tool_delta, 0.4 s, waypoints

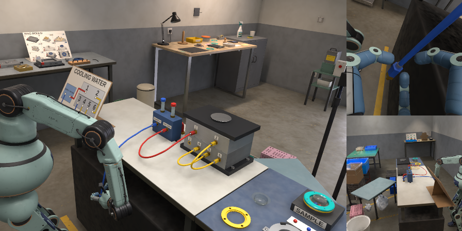R -295 964 1171, -52 31 79, 85 14 51, 36, tips 0 -26 133, 23 13 132, -22 13 133. Base. Camera 1612, 3 40 91, 100 -7 0

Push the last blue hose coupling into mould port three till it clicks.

R499501501500500500488t500505500i494497500m507496500 B500500500
